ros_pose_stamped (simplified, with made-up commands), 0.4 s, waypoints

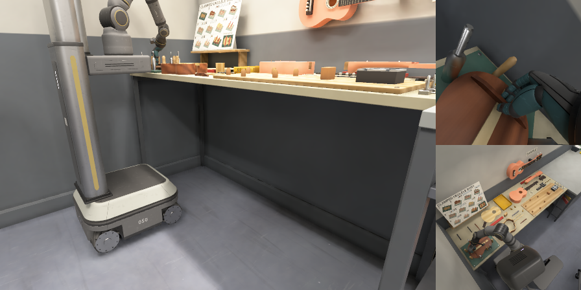R 374 271 845, -2 -1 -100, 0 100 -1, 11, tips 13 27 105, 18 51 105, 4 51 105. Base. Camera -372 -1310 877, 58 75 -32, 79 -62 -1
pose: {position: {x: 0.3744, y: 0.2705, z: 0.8446}, orientation: {x: 0.002, y: -1.000, z: 0.005, w: 0.009}}
gripper: {position: 0.0112}
thumb: {thumb_x: 0.0128, thumb_y: 0.0273, thumb_z: 0.1049}
index: {index_x: 0.0175, index_y: 0.0510, index_z: 0.1054}
middle: {middle_x: 0.0041, middle_y: 0.0512, middle_z: 0.1048}
base: {forward: 0.0000, left: 0.0000, turn_left: 0.000}

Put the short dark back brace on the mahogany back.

pose: {position: {x: 0.3742, y: 0.2713, z: 0.8551}, orientation: {x: 0.002, y: -1.000, z: 0.005, w: 0.008}}
gripper: {position: 0.0130}
thumb: {thumb_x: 0.0129, thumb_y: 0.0258, thumb_z: 0.1048}
index: {index_x: 0.0175, index_y: 0.0514, index_z: 0.1055}
middle: {middle_x: 0.0041, middle_y: 0.0516, middle_z: 0.1049}
base: {forward: 0.0001, left: -0.0001, turn_left: 0.000}
